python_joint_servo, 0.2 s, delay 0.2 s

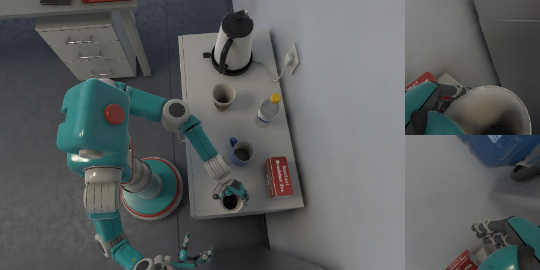R joints -9 26 56 125 -85 58 -121, 295 -295 237, 59 80 11, 81 -58 -10, 63, tips 10 -8 81, 14 69 82, 3 70 83, -8 70 80, -19 69 68. L joints 85 -12 -85 52 64 -48 64, 414 -182 113, -17 -44 -88, -96 26 5, 63, tips 10 14 79, 15 -72 81, 3 -71 81, -8 -66 80, -19 -65 69. Torso joints 329. Camera 307 -246 1018, 3 31 -95, 100 -9 0
right.servo_j([-0.151, 0.459, 0.982, 2.178, -1.479, 1.014, -2.105])
right.gripper.move(0.063)
right.move_thumb(0.010, -0.008, 0.081)
right.move_index(0.014, 0.069, 0.082)
right.move_middle(0.003, 0.070, 0.083)
right.move_ring(-0.008, 0.070, 0.080)
right.move_little(-0.019, 0.069, 0.068)
left.servo_j([1.482, -0.207, -1.485, 0.905, 1.117, -0.837, 1.112])
left.gripper.move(0.063)
left.move_thumb(0.010, 0.014, 0.079)
left.move_index(0.015, -0.072, 0.081)
left.move_middle(0.003, -0.071, 0.081)
left.move_ring(-0.008, -0.066, 0.080)
left.move_little(-0.019, -0.065, 0.069)
torso.move(0.329)

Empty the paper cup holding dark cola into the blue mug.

left.servo_j([1.520, -0.201, -1.458, 0.927, 1.133, -0.880, 1.114])
left.gripper.move(0.059)
left.move_thumb(0.010, 0.002, 0.081)
left.move_index(0.013, -0.062, 0.084)
left.move_ring(-0.008, -0.062, 0.081)
